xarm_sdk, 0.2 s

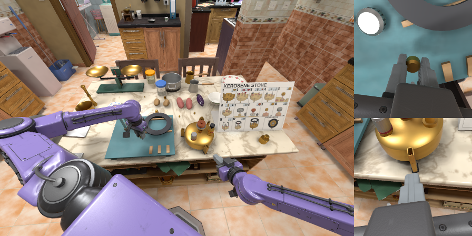R 440 11 104, 53 63 -57, 77 -64 0, 0. L 356 422 91, 0 0 -100, 9 -100 0, 21. Base. Head 31 49. Camera 116 40 702, 56 34 -75, 51 -86 0
right.set_servo_cartesian([440.4, 11.1, 103.9, -179.9, -55.0, 50.0])
right.set_gripper_position(0)
left.set_servo_cartesian([355.7, 421.6, 91.0, -179.9, -0.1, 5.2])
left.set_gripper_position(194)
base.move(0.0, 0.0, 0.0)
head.move(31.0, 49.0)

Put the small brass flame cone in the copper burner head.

right.set_servo_cartesian([440.9, 11.0, 103.6, -179.9, -55.0, 49.9])
left.set_servo_cartesian([395.8, 368.8, 118.8, -179.9, 0.0, 5.1])
left.set_gripper_position(150)
head.move(30.9, 49.0)
